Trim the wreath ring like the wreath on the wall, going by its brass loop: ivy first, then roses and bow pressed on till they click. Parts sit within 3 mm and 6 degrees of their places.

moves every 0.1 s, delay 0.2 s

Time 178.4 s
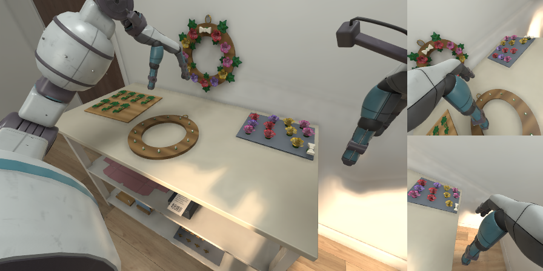C537 R581552317500600500575500567119t521486652i530630654m506630655e635512212 L470551398500600500426500433119t521513652i530370654m506370654e377572342 E548538

hold
B500501500
B500503502
B499506503
B498510505
B498514506
B498517508
B497520510
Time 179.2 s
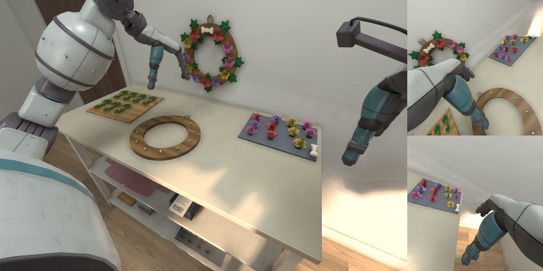C537 R581552317500600500575501567119t521486652i530630654m506630655e634512212 L470550398500600500426500433119t521513652i530370654m506370654e376572342 E548538

B496523512
B496526513
B496528514
B495530515
B495533516
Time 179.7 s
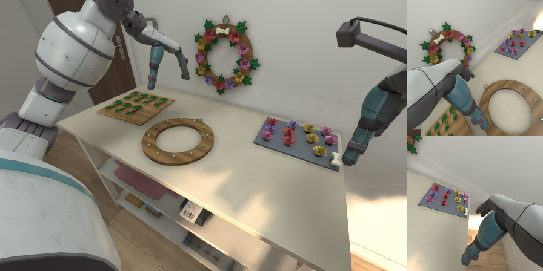C537 R581552317500600500575500567119t521486652i530630654m506630655e635512212 L470550398500600500426500433119t521513652i530370654m506370654e377572342 E548538

B494535517
B494537518
B494538519
B494540519
B493541520
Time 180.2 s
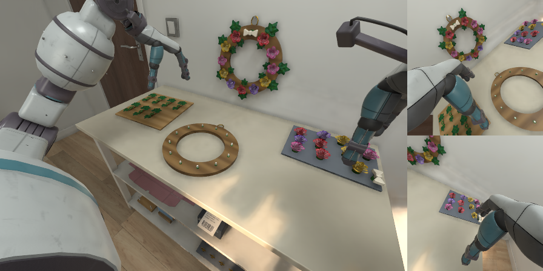C537 R581552317500600499575501567119t521486652i530630654m506630655e635512212 L470551398500600500426500433119t521513652i530370654m506370654e377572342 E548538

B493542520
B493542521
B493542521
B493542521
B493542521
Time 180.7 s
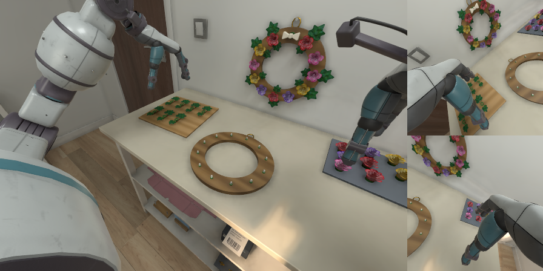C537 R581552317500600499575500567119t521486652i530630654m506630655e635512212 L470551398500600500426500433119t521513652i530370654m506370654e377572342 E548538

B493542520
B494541520
B494539519
B494538519
B494536518
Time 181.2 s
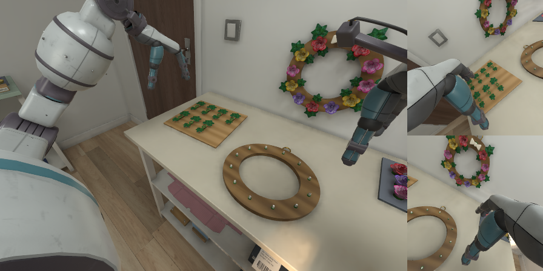C537 R581552317500600499575500567119t521486652i530630654m506630655e635512212 L470551398500600500426500433119t521513652i530370654m506370654e377572342 E548538

B495535517
B495532516
B495530514
B495527513
B496525512
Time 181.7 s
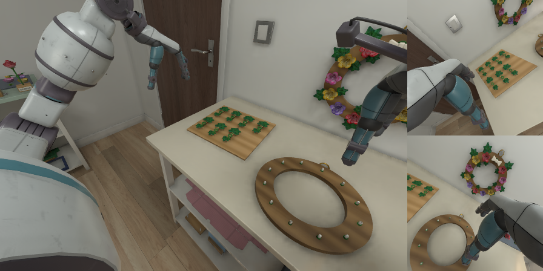C537 R581552317500600499575500567119t521486652i530630654m506630655e635512212 L470551398500600500426500433119t521513652i530370654m506370654e377572342 E548538

B497522511
B497519509
B498515508
B498512506
B499509505
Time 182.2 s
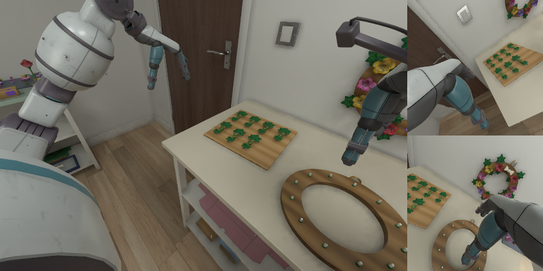C537 R581552317500600499575500567119t521486652i530630654m506630655e635512212 L470551398500600500426500433119t521513652i530370654m506370654e377572342 E548538

B499506503
hold
hold
hold
hold
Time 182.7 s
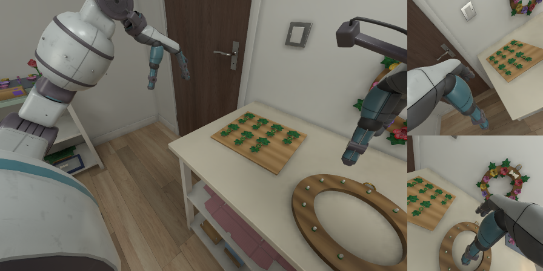C537 R581552317500600499575500567119t521486652i530630654m506630655e635512212 L470551398500600500426500433119t521513652i530370654m506370654e377572342 E548538

R499496500e501506503 L499497500e500497500
R499491500e501511505 L499491500e501493500
R500484500e500510506 L500484500e501487500
R501480500e498504506 L500479500e500481500
R500476500e497499505 L500476499e499476500
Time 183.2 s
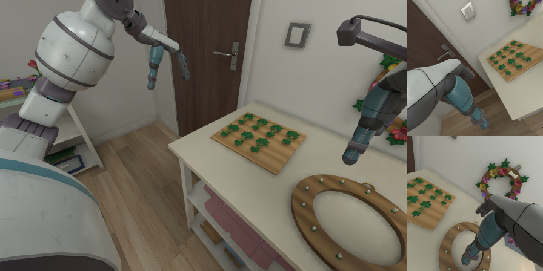C537 R581552317500600500575500567119t521486652i530630654m506630655e635515213 L470550398500600500426500433119t521513652i530370654m506370654e377572342 E548538

R500472500500500499500e497495505 L500472499e499473501
R499469500e496492506 L500469500e499471501
R500472500e496490504 L500472501500500499500e499473501
R500476500e497490503 L500476500e499476500
R500480500e497490501 L500480500e499480499
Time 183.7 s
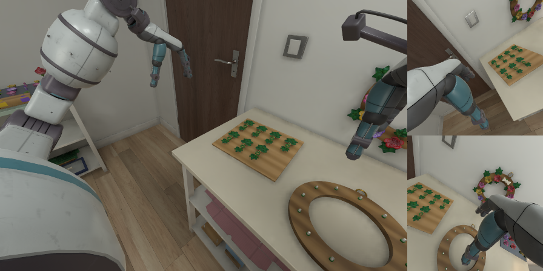C537 R583550319500600500575500567119t521486652i530630654m506630655e636526218 L473549400500600500426500433119t521513652i530370654m506370654e379571345 E548538

R500479500e497488501 L500478500501500500500e500478500
R500477500e497487501 L500476500e500477500
R500476500e496487502 L500475500e500476500
R500475500e496485501 L500476500e499476500
R500478500e496486501 L500478500e499478499
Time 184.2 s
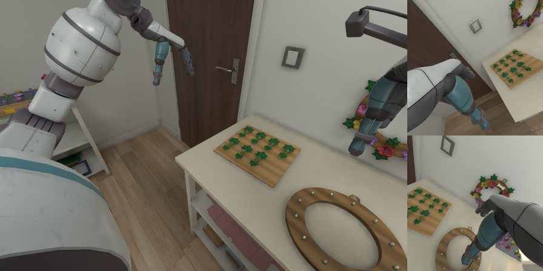C537 R585550321501600500575500567119t521486652i530630654m506630655e636531220 L475548402501600500426501433119t521513652i530370654m506370654e381570347 E548538

R500477500e496486501 L500477500e499477499
R500475500501500500500e495485501 L500475500e499475499
R500476500e495484500 L500476500e499476499
R500478500e495485500 L500478499e499477499
R500479500e494487501 L500479500e499478498
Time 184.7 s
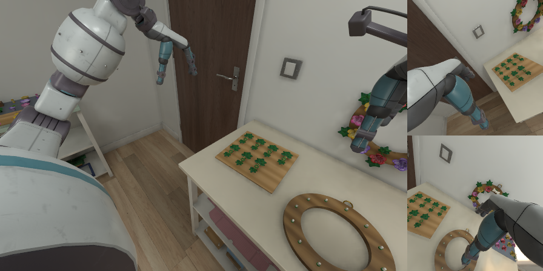C537 R587550323500600500575500567119t521486652i530630654m506630655e637537223 L477548404501600500426501433119t521513652i530370654m506370654e383570349 E548538

R500478500e493488501 L500478500e499476498
R500479500e492488500 L500479501e499476497
R500484500e492490499 L500483500e499479496
R500490500499500500500e492497500 L500489500e499485496
R501498501e493507503 L501497500499500500500e500492498
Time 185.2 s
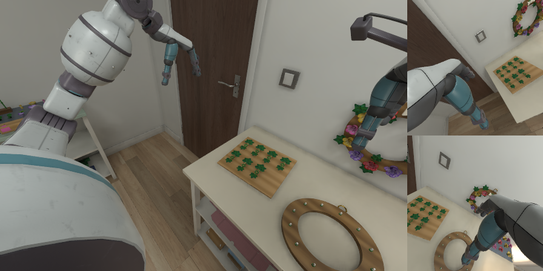C537 R591552326500600500575499567119t521486652i530630654m506630655e637544226 L481551408501600500426501433119t521513652i530370654m506370654e386572351 E548538

R501502501e496511504 L501502501
R501502501 L501501502500500500500
L500498501
R499497499500500500500
R499498499
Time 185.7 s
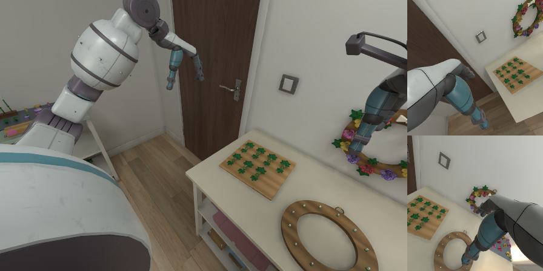C537 R593557328500600499575501567119t521486652i530630654m506630655e637552229 L483556410500600499426500433119t521513652i530370654m506370654e388574352 E548538

E498500
E482500
E453500
E417500
E386500
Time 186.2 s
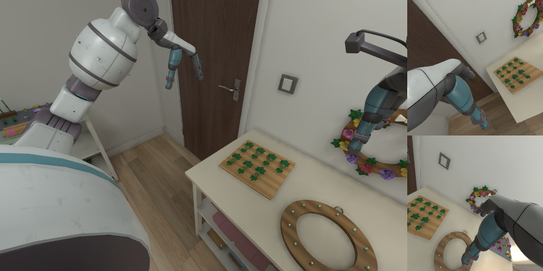C537 R592556330500600499574501567119t521486652i530630654m506630655e637552231 L481555410500600500427500432119t521513652i530370654m506370654e387574351 E548538

E368500
E367501
E383501
E414501
hold
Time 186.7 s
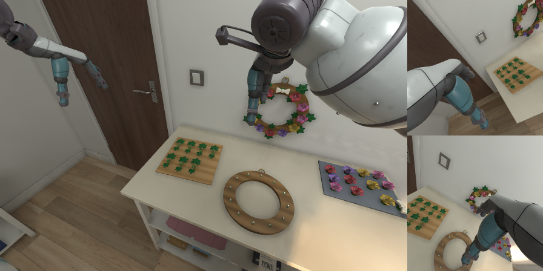C537 R529556361500600499529501596119t521486652i530630654m506630655e617551299 L392555374500600500472500404119t521513652i530370654m506370654e341574276 E517538

hold
hold
hold
hold
hold
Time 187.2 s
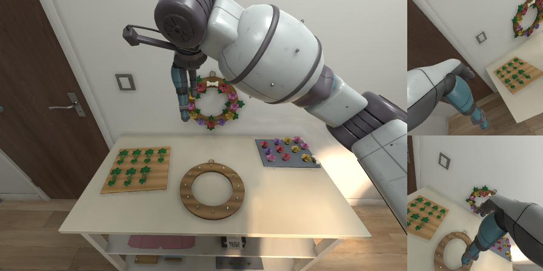C538 R489556364501600499500501600119t521486652i530630654m506630655e592551330 L355555336500600500501500400119t521513652i530370654m506370654e334574227 E500538

hold
Lm500501500
Li498500500m500515501
Li495500500m500553484
Li493500499m502570455
Li494500499m503553446
Lm502522460
hold
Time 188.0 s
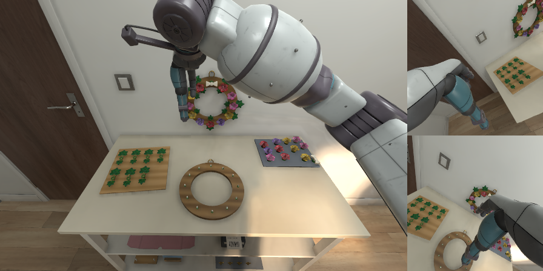C538 R489556364501600499500501600119t521486652i530630654m506630655e591551330 L354555335500600500501500400096t521514652i525371653m506424637e334574226 E500538

Lm500502492
Lm500500495
hold
hold
hold
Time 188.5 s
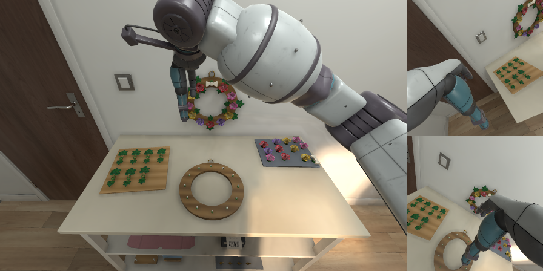C538 R489556364501600499500501600119t521486652i530630654m506630655e591551330 L354555336500600500501500400085t521514652i522371653m508446595e334574226 E500538

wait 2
Ri498500500m500488500
Ri495500500m500458491
Ri493500499m501433464
Ri494500499m503441446
Rm501469455
Rm501491474
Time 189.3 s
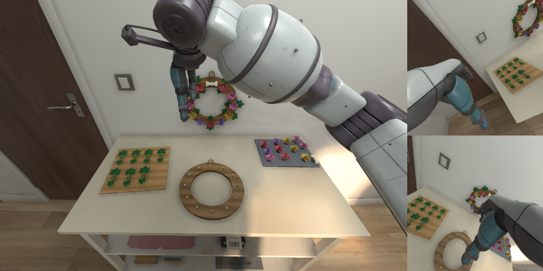C538 R489556364501600499500501600101t521486652i525629653m507585643e591551330 L354555336500600500501500400085t521514652i522371653m508445593e334574226 E500538

Rm501498489
hold
Rm500500498
hold
hold
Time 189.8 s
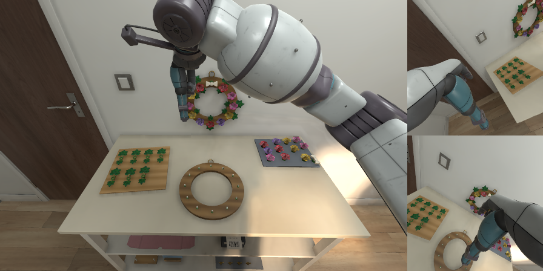C538 R489556364501600499500501600085t521486652i522629653m509554593e591551330 L354555335500600500501500400085t521514652i522371653m508445593e334574226 E500538

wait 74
B502496500
B505490500
B508482500
B510476500
B513470500
B515466500
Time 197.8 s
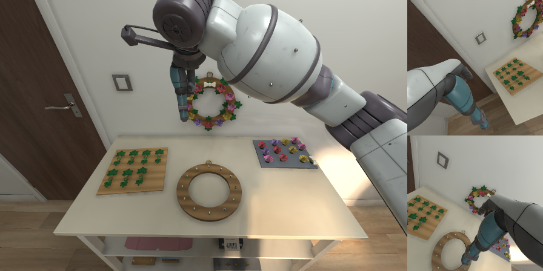C537 R489556364501600500500500600085t521486652i522629653m508554593e591551330 L354555336501600500501500400085t521514652i522371653m508445593e334574226 E500538

B516464500
B516464500
B515465500
B514467500
B512471500
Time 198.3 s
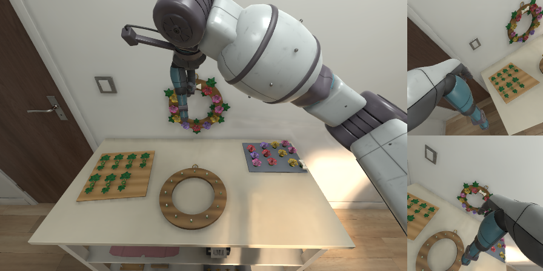C538 R489556364501600499500501600085t521486652i522629653m508554593e590551329 L354555335500600500501500400085t521514652i522371653m508445593e332574225 E500538

B510476500
B507483500
B504490500
hold
hold
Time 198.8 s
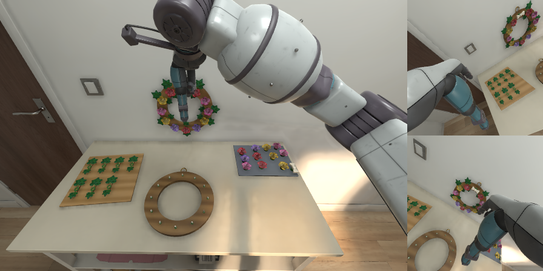C538 R488556364500600499500501600085t521486652i522629653m508554593e590551330 L354554335500600500501500400085t521514652i522371653m508445593e333574226 E500538

hold
hold
hold
hold
hold
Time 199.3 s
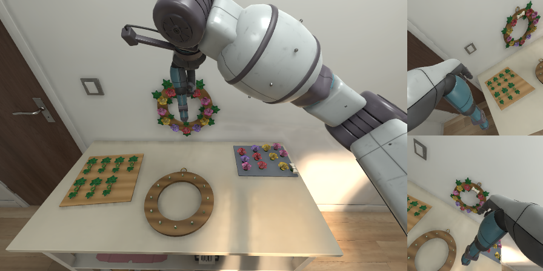C538 R489556364501600500500500600085t521486652i522629653m508554593e592551330 L354555336500600500501500400085t521514652i522371653m508445593e335574226 E500538

hold
hold
hold
hold
hold
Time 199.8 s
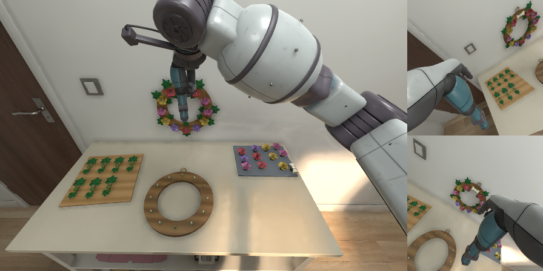C538 R489556364501600499500501600085t521486652i522629653m508554593e592551330 L354555336500600500501500400085t521514652i522371653m508445593e334574226 E500538

hold
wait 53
L500501501
L500504502499502500500
L500508504498503499500e501503503
L500511506498505499500e503507506
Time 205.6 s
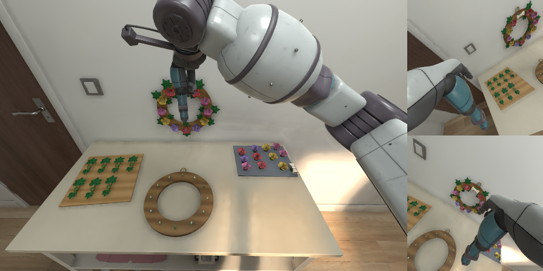C538 R489556364501600499500501600085t521486652i522629653m508554593e591551330 L354555336500600500501500400085t521514652i522371653m508445593e334574226 E500538

L500515508498507499500e504509508
L500519510497508499500e504509509
L501523512496510498500e504509511
L503526514496512498500e505510513
L505528517496514498500e507512517
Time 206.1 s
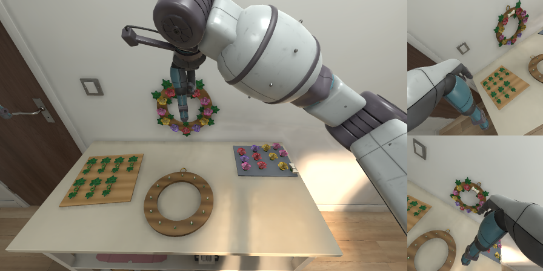C538 R489556364501600499500501600085t521486652i522629653m508554593e592551330 L354562339502600495490495401085t521514652i522371653m508445593e336577229 E500538

L507531519496515497500e508513520
L509533521496516497500e509513521
L512536523497518497500e510513523
L515535525498519497500
L518537526498521497500
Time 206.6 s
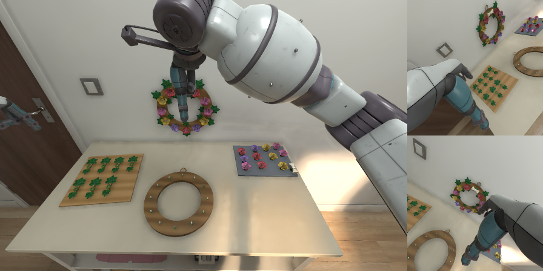C538 R489556364501600499500501600085t521486652i522629653m508554593e591551330 L358578348504599487464489407085t521514652i522371653m508445593e339583238 E500538

L521536527499522497500e512509529
L524536528500522496500e513507530
L526534529500522496500e514505531
L528533529501522497500e515503533
L530531529502523497500e516501534
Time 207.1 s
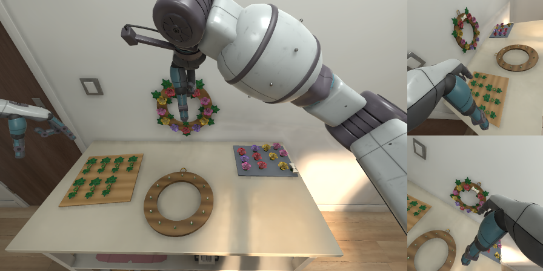C538 R489556363501600499500501600085t521486652i522629653m508554593e591551330 L368596361505598483432490427085t521514652i522371653m508445593e345587252 E500538

L531529529503523497500e516499534
L531526529503522497500e517496534
L530524527503521498500e517494533
L529520526504520498500e516492532
L528518524505519498500e516491530
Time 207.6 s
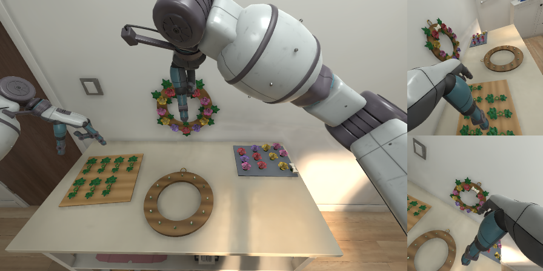C538 R489556363501600499500501600085t521486652i522629653m508554593e591551330 L383611376503599484409496460085t521514652i522371653m508445593e353588270 E500538

L526516523505518498500e516489529
L523512522505517499500e515487527
L520511520504516500500e515487526
L517508519504514500500e514487524
L515504518504513500500e513486521
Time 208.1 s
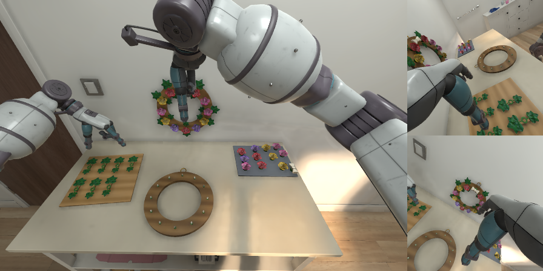C538 R489556364501600499500501600085t521486652i522629653m508554593e591551330 L396619389502600491400501491085t521514652i522371653m508445593e361583286 E500538

L513504515504511500500e511487518
L511503513504510500500e510489515
L508501511504508500500e508489512
L506501509503507500500e507491510
L505501507502505500500e506493508
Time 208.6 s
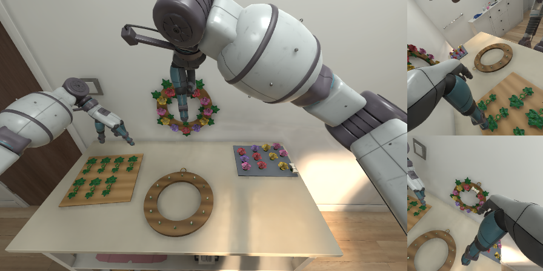C538 R489556364501600499500501600085t521486652i522629653m508554593e591551330 L403621397500600497401501512085t521514652i522371653m508445593e368576296 E500538

L503501506501504500500e505495506
L501500504
hold
hold
L500499500501500500500
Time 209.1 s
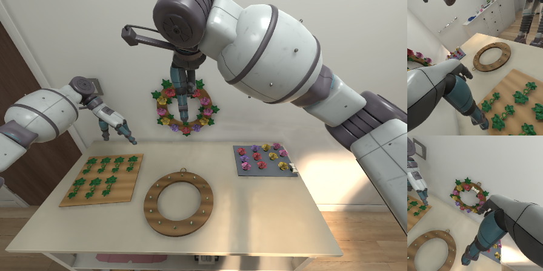C538 R489556364501600499500501600085t521486652i522629653m508554593e591551330 L404622400500600499402501519085t521514652i522371653m508445593e371573301 E500538

hold
hold
hold
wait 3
R505504503500499500500t500501500i500493502e511494497 L500506500t500499500i500507502
R512509506500498500500t500504501i500488502e524486492 L500514500t500496501i500512502
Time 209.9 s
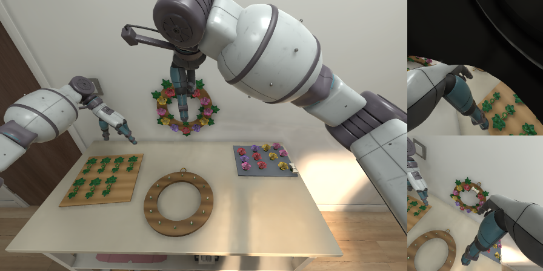C538 R489556364501600499500501600085t521486652i522629653m508554593e591551330 L404622400500600500402500519085t521514652i522371653m508445593e371573300 E500538

R524517512500496500500t500507501i500486501e541482485 L500527499t500493501i500514501
R534524516500495501500t500509501i500488500e549494479 L501536500t500491501i500512500
R544533521500493501500t500511501i500490500e551513474 L501551500500500501500t500489500i500510500
R549537524500492501500t500511500i500490500e551524470 L501555501t500489500i500510500
R552539527500492501500t500511500i500489500e549525467 L500553501t500489500i500511494
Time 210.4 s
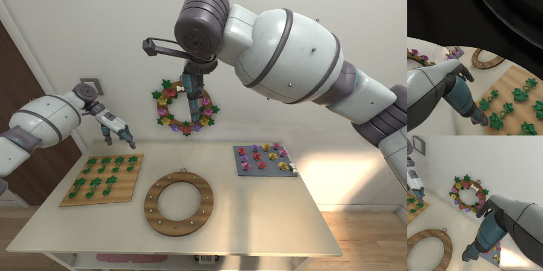C538 R497562368501600500495500600070t522493653i522614654m508554593e605546325 L404632400500600500402500519070t522507653i522386654m508445593e372576300 E500538

R552539527500492501500t500511500i500489500e546523466 L500545500t500490500i501511488
R551538526501492500500t499511500i499495500e542520466 L500531500t500491498i502509484
R551538525501492500500t500511500i500495500e538518466 L499520499t501490492i503508487
R552538525501492500500t500510500i500497500e533515467 L500509500t502489484i502509493
R552539526500492501500t501504500i501491500m500500499e530514468 Lt502490482i501510497
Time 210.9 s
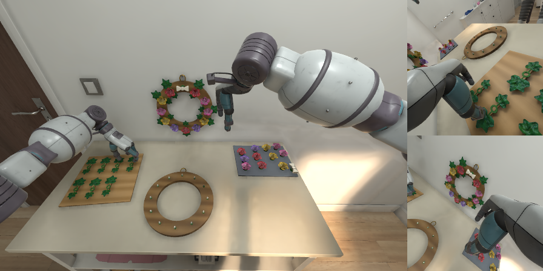C538 R522581380501600499481501598045t521511653i522598654m508554593e628557309 L404655400500600500402500520044t522490653i523405643m508445593e377585301 E500538

R551540526500492501500t500499500i500499500m500501500e525512471 Lt501491488i501510499
R551539526500492501500t500501500m500501500 Lt500491495i501505500
R551538526501492500500t499503500m500500501e516516477 Lt500490499i501505500
R552539526501492500500t500503500 Li500504500
R551540525501492500500 Lt500494500
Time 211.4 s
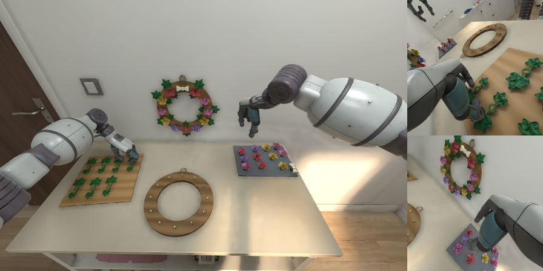C538 R547601393500600499467501594037t522518653i522594654m508555593e642564295 L404658400500600500402500519021t524473634i526418635m508445593e378586301 E500538

R549539525501492500500 Lt500499500
R538542519501493500500m500500499 Lt500498500
R525542513501494500500 Lt500498500
R512534506500496500500
R504523503500497500500 L499500500t500498499i500504499m500500499
